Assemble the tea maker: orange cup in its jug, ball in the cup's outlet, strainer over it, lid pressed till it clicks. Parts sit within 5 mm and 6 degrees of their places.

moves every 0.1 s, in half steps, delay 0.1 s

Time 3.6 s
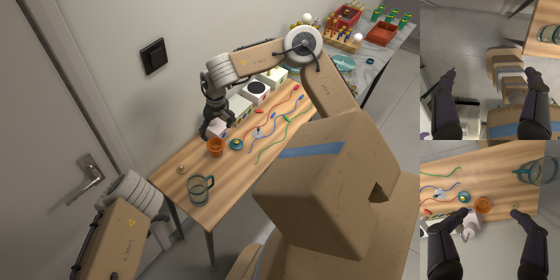C552 R498693416500600500416500446077t500451646i500545647e552609413 L455675313500600500555500584126t500575646i500426647e463596258

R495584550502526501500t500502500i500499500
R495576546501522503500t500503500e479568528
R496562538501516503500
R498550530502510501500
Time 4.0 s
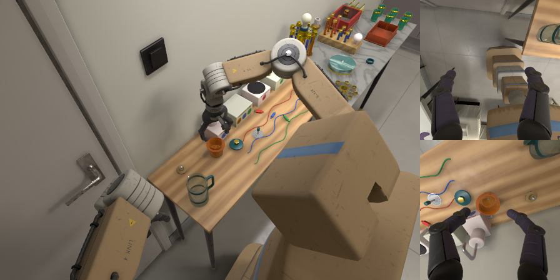C552 R496710426500600500408500461071t500455646i500542647e548622419 L455675313500600500555500584126t500575646i500426647e463596258

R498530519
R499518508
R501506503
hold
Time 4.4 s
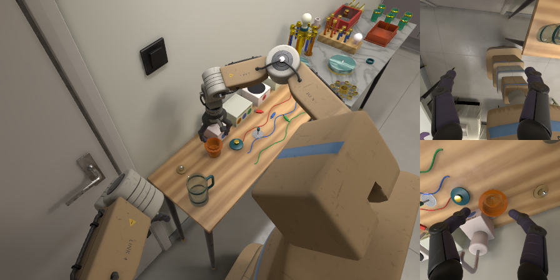C552 R496716429500600500407500462072t500455646i500543647e547626419 L455675313500600500555500584126t500575646i500426647e463596258

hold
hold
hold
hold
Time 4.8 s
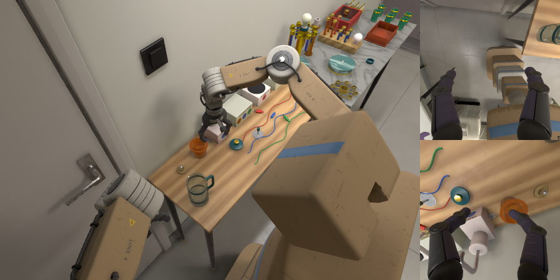C552 R496715429500600500407500462072t500455646i500543647e547625419 L455675313500600500555500584126t500575646i500426647e463596258

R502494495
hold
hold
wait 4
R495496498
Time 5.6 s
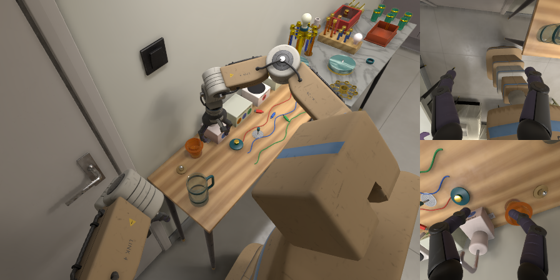C552 R496715429500600500408500462072t500455646i500543647e547625419 L455675313500600500555500584126t500575646i500426647e463596258

R481496498
R462498496502500501500
R445500495507500503500
R439498494516500507500
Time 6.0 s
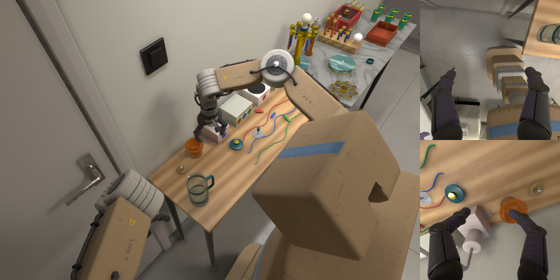C552 R488715429499600502407500462072t500455646i500543647e540627414 L455675313500600500555500584126t500575646i500426647e463596258

R439496494522500510500e457522463
R448498494520500509500e462526467
R460498495513500506500
R475498497
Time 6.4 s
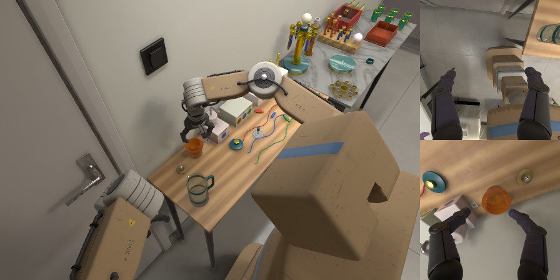C552 R476715428494599515407500462072t500455646i500544647e532631407 L455675313500600500555500584126t500575646i500426647e463596258

R486498498
R494498499
hold
R503496497502500501500
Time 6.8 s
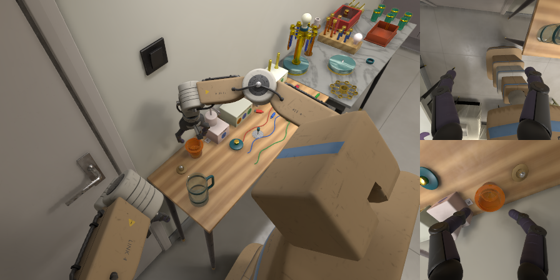C552 R473715428494599516408500462072t500455646i500544647e530632404 L455675313500600500555500584126t500575646i500426647e463596258

R505496498
hold
hold
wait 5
R507498499
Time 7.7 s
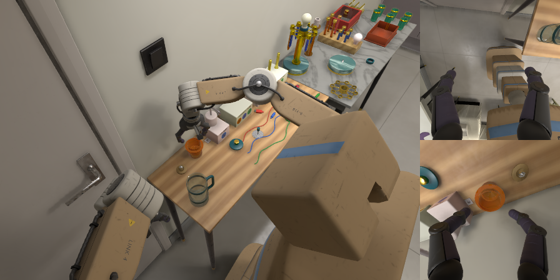C552 R474715428493598516408500462072t500455646i500544647e530632405 L455675313500600500555500584126t500575646i500426647e463596258

hold
R504498500
hold
hold
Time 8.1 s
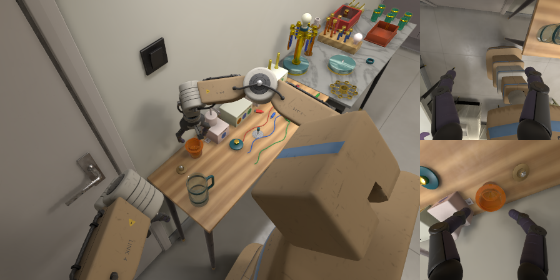C552 R474715428493598516408500462072t500455646i500544647e531632405 L455675313500600500555500584126t500575646i500426647e463596258

R503510497
R503522499
R503534499
R501540498
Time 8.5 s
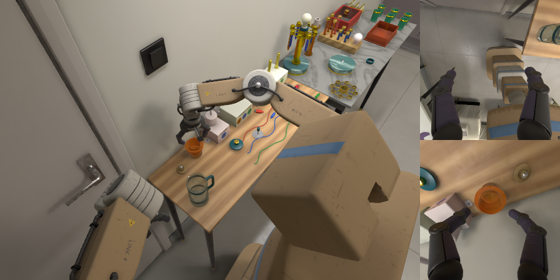C552 R474720429494598516407500462072t500455646i500544647e530635405 L455675313500600500555500584126t500575646i500426647e463596258

R502532496
R503520497
R505508498
hold
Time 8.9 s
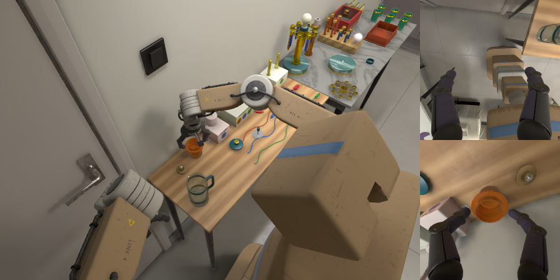C552 R474725428494598516408500462072t500455646i500544647e529638406 L455675313500600500555500584126t500575646i500426647e463596258

hold
R503496499
hold
hold
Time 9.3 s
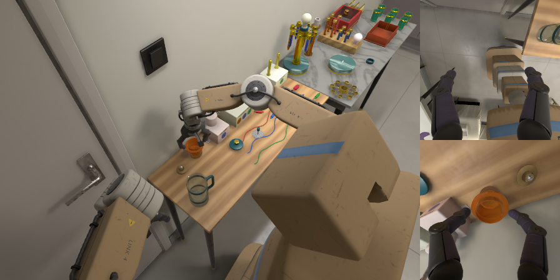C552 R474725428493598516408500462072t500455646i500544647e529638406 L455675313500600500555500584126t500575646i500426647e463596258

Rt500506500i500494500
Rt500512500i500488500
Rt500512500
Rt500503500i500494500
Rt500506499i500488498
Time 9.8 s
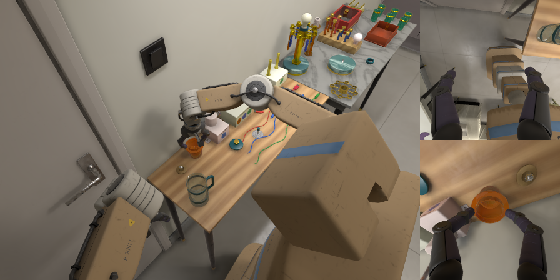C552 R474725428493598516408500462055t500464646i500536647e529638406 L455675313500600500555500584126t500575646i500426647e463596258

Rt500512497i500481495
Rt500513497i500481495
Rt500515497i500480496
Rt500515497
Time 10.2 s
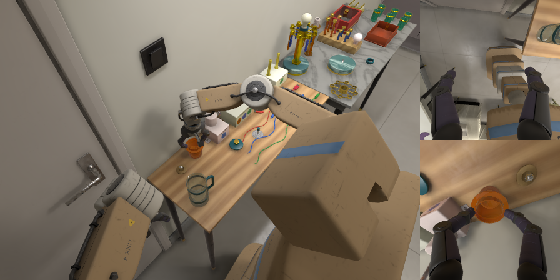C552 R474725428493598516408500462052t500465646i500533646e529638406 L455675313500600500555500584126t500575646i500426647e463596258

hold
Ri500479495
R503496497
R503486497
R505472494
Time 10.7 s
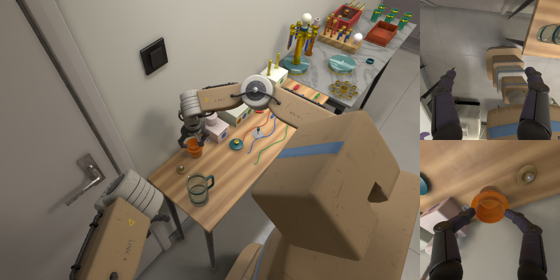C552 R474725428493598516408500462052t500465646i500534646e530638405 L455675313500600500555500584126t500575646i500426647e463596258

R507454479
R509438465500496500500
R511422448500490500500
R510416439500486500500
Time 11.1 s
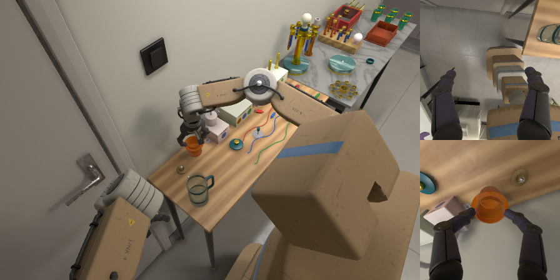C552 R474715423493598516408500460052t500465646i500534646e532629406 L455675313500600500555500584126t500575646i500426647e463596258

R510412434498484499500
R512414431498482499500e513438475
R513420427498480499500e514432465
R516426422501480498500e514438460
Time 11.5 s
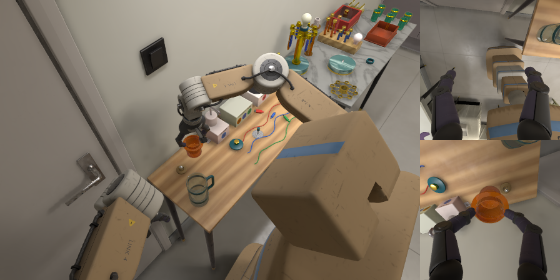C552 R476697409490598515414499449052t500465646i500534646e537615402 L455675313500600500555500584126t500575646i500426647e463596258

R516440413501480498500e511446457
R514456407498482499500e506458459
R515478410498484499500
R513496418498488499500
